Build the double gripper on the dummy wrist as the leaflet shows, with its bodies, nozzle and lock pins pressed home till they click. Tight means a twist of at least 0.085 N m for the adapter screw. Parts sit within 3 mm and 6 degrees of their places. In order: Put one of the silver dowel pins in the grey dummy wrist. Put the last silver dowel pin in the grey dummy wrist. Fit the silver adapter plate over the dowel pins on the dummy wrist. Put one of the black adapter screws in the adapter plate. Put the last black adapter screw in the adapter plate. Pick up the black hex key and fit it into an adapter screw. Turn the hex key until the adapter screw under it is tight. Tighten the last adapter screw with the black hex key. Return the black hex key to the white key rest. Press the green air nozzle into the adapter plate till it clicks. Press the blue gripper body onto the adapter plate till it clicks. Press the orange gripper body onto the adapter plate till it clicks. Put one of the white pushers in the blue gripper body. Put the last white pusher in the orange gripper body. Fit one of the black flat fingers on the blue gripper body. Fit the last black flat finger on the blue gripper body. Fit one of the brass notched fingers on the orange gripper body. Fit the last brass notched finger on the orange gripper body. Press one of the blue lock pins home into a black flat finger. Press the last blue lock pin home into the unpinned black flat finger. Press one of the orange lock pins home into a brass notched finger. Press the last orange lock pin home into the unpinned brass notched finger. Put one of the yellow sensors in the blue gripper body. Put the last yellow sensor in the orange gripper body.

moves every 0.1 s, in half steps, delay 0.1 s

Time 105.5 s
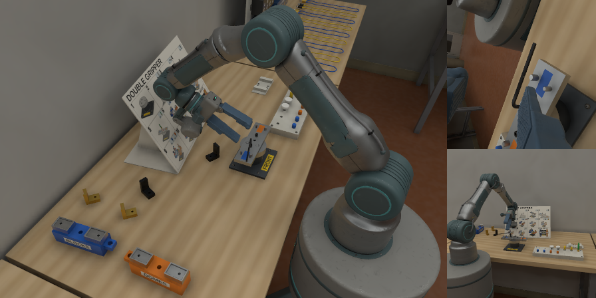C543 R515672452576561477442579519064e532577425

R528478483524504561500
R536488479524506565500
R536498477524506563500
R538506480522506560500
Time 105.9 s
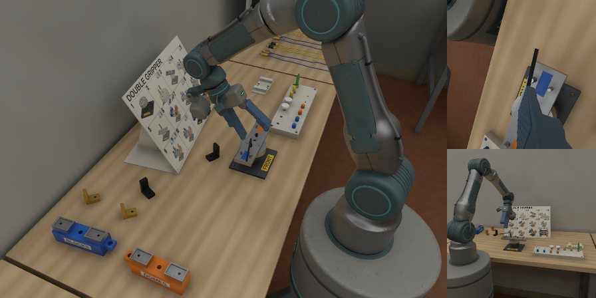C543 R521670449545588486417547531072e551561414

R538514480520506558500
R534528481517504552500
R528544485514504542500
R515554491508502523500
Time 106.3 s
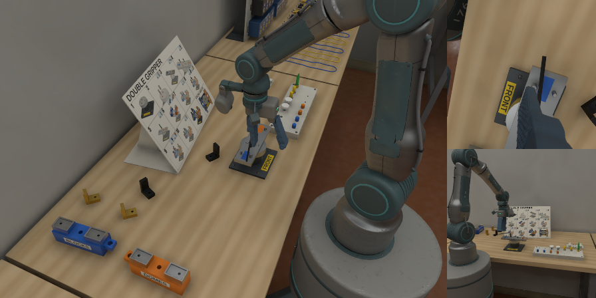C543 R529675445507600498408507538072e576550399

R506554497
R500534500
hold
R502496498
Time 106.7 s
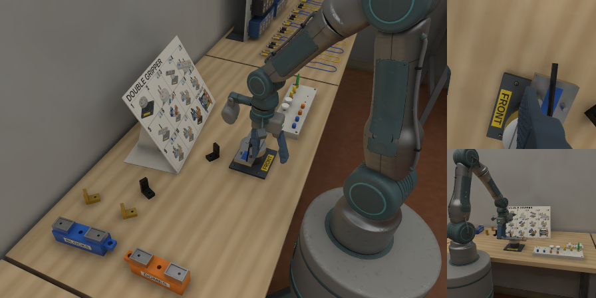C543 R529684445501600499408501538072e576550401

hold
R496498500
R480498502
R463498504500502502500
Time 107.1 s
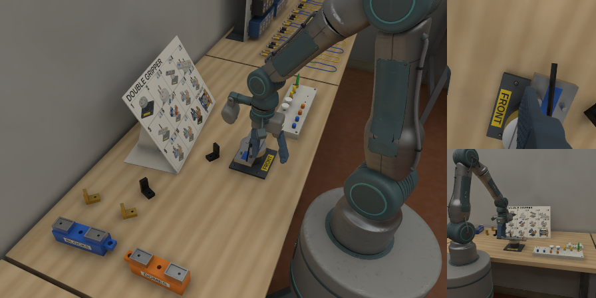C543 R529684445501600500408501538072e576550401

R459498506
R461498510
R458498522
R452498539
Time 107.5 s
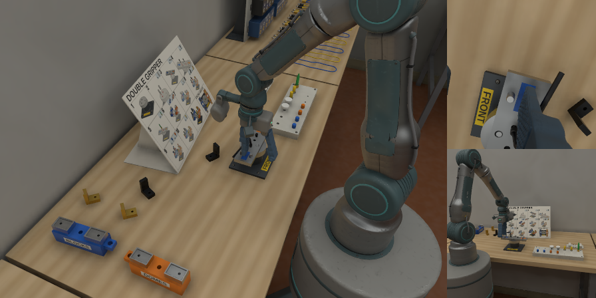C543 R519684447500600499408501539072e570552405

R460498562
R480498576
R510498581
R538496578
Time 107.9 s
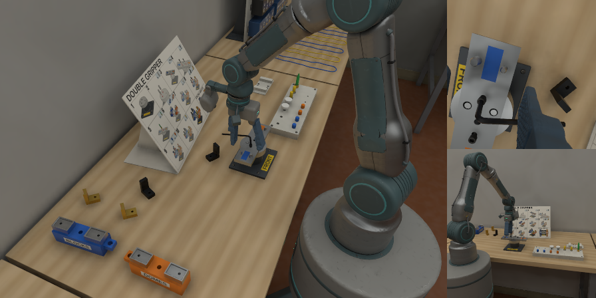C543 R514684462500600499408501539072e564556413

R571496557
R591498533
R590498503
R574498479
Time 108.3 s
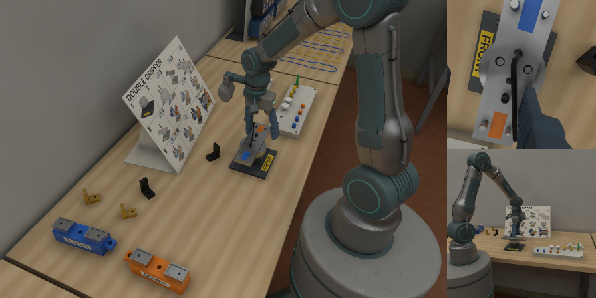C543 R528684471499600499408500539072e569555416

R559498454
R547498434
R524498420
R499498413
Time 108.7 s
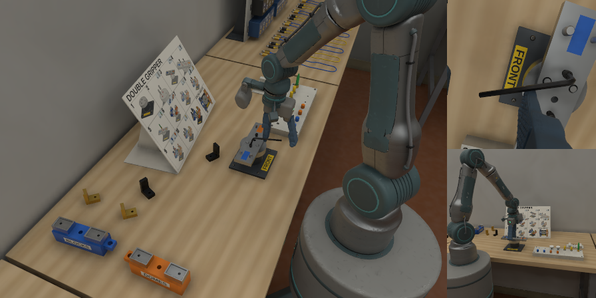C543 R540684461499600500408499539072e577551409

R464498420
R436498433
R417498464
R412498491
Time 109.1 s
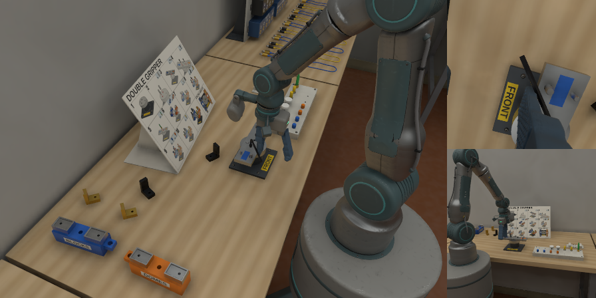C543 R529684446500600500408500539072e575550401

R420498518
R436498536
R456498560
R476498576
